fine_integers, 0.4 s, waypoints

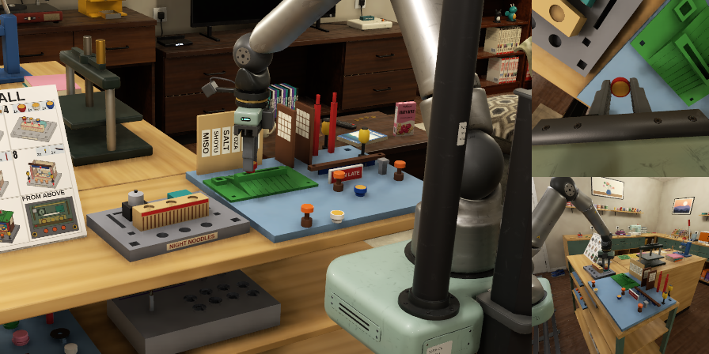R 513 120 118, 0 0 -100, 75 -66 0, 26. Base. Camera -898 950 701, 80 -49 -35, -51 -86 4
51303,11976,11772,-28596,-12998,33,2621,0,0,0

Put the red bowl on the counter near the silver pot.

51052,26609,11732,-28565,-12983,-82,0,1,6,0
